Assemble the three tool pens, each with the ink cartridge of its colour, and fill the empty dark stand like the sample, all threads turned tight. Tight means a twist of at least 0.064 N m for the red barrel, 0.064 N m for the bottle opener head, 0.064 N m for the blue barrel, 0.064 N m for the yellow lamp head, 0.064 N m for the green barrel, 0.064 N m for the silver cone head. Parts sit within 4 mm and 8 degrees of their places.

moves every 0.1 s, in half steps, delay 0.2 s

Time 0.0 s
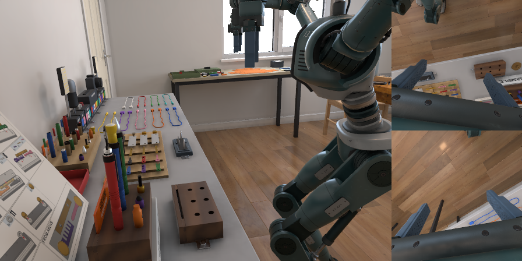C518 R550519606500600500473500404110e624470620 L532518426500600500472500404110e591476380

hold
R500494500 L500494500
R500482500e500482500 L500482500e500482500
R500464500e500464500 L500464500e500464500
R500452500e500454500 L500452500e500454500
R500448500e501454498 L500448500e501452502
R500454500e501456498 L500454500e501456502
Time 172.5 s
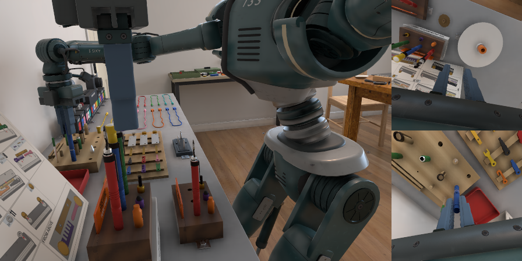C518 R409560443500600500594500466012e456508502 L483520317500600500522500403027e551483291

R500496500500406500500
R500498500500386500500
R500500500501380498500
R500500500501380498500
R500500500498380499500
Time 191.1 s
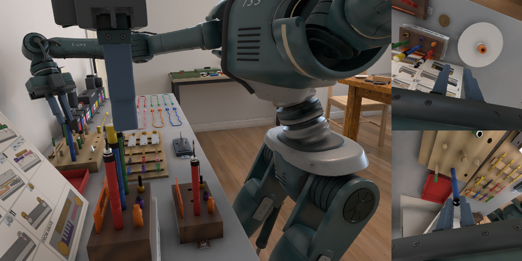C518 R409552444532591473564500577014e455507498 L483520317500600500522500403027e551483291

R505502497509500511500
R502504499518500524500
R502502501524500530500
R502502501524500530500
R500504500524500530500
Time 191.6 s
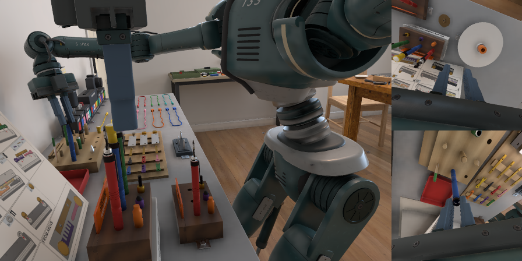C518 R411553443524595480564500577014e456506501 L483520317500600500522500403027e551483291

R498506501523500528500
R498502501514500517500
R500500500505500506500
hold
hold
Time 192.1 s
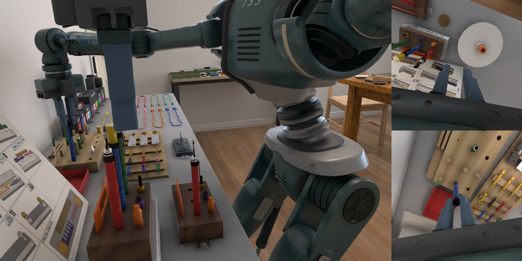C518 R410554443500600500564500577014e456504503 L483520317500600500522500403027e551483291

R497504503
R493508504500500500511
hold
hold
hold
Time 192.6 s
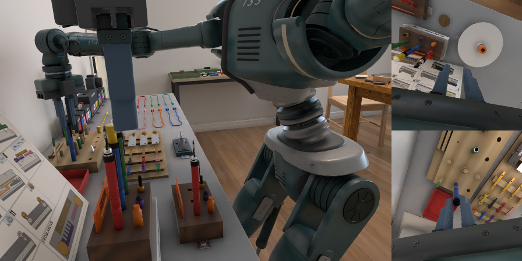C518 R410554443500600500564500577019e456504503 L483520317500600500522500403027e551483291

R500498500500498500500
R500480500500486500500
R499464502500474500500
R500470513500470500500
R502488530501470498500
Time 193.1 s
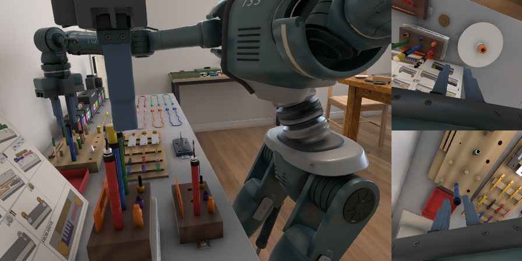C518 R409552443500600500558500581025e456503503 L483520317500600500522500403027e551483291

R499508560501456498500
R499520585500440500500
R499530600498430499500
R501534602499424498500
R501534602501424498500
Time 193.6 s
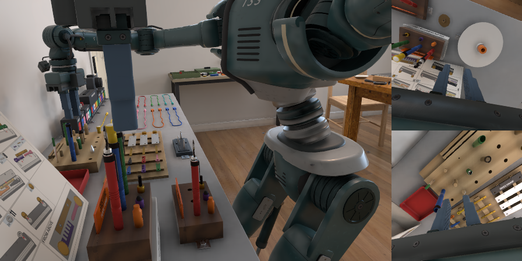C518 R409552458499600500520500598025e459502511 L483520317500600500522500403027e551483291

R499536602500424500500
R498536604498424499500
R500536604498424499500
R499536602500424500500
R498538596500426500500
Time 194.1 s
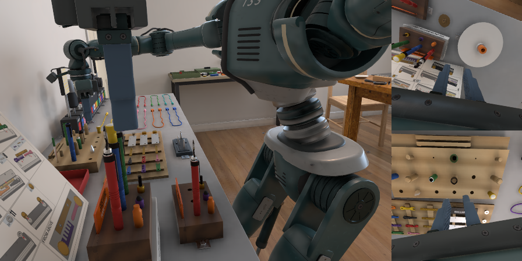C518 R409561486500600500452500588025e470505528 L483520317500600500522500403027e551483291

R498534577500440500500
R500528554500456500500
R500516527500476500500
hold
hold
